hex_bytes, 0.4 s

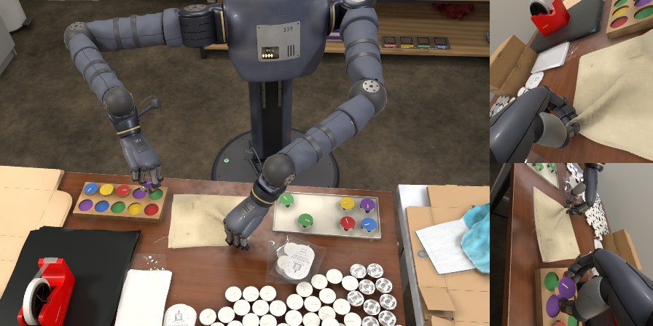R -308 964 779, -19 96 -21, 70 -1 -72, 31, tips 15 22 124, 24 70 126, 6 68 125, -10 42 59, -22 40 54. L -64 1016 641, 0 100 0, 84 0 55, 0, tips 16 -42 122, 21 -57 125, 4 -56 125, -13 -52 121, -28 -54 109. Base. Camera 1032, -4 76 65, 100 5 0

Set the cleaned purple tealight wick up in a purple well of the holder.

72C6F28BB848B14886D4580080080080080C8068008008008017FF80E800800800800800800800800800FFF800800800800800800800800800800800800800800800800800800
